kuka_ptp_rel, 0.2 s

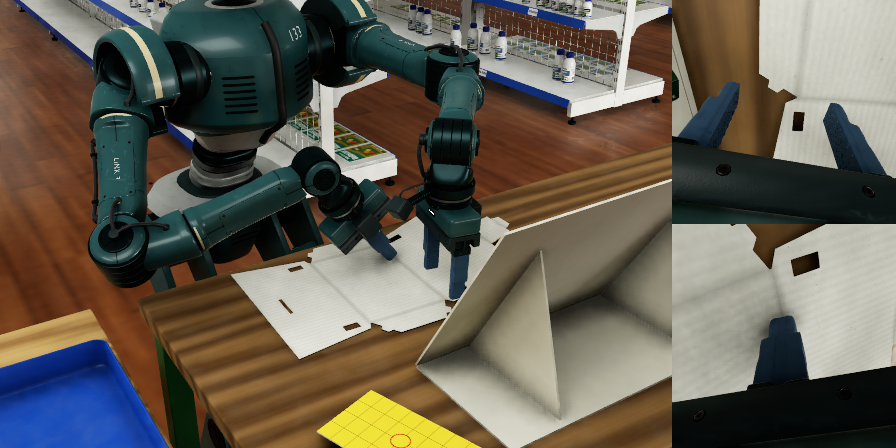R joints 52 29 -65 115 -116 71 -95, 395 31 15, 12 58 -81, 15 79 59, 0. L joints 89 -1 -88 49 -91 92 -60, 562 -9 59, -3 1 -100, -94 33 3, 75. Torso joints 355. Base. Camera 1284 -762 665, -71 55 -45, 62 78 -2

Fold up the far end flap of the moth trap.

L: PTP_REL {A1 -1.41, A2 -3.08, A3 -0.52, A4 -1.63, A5 -0.33, A6 -1.01, A7 7.82}
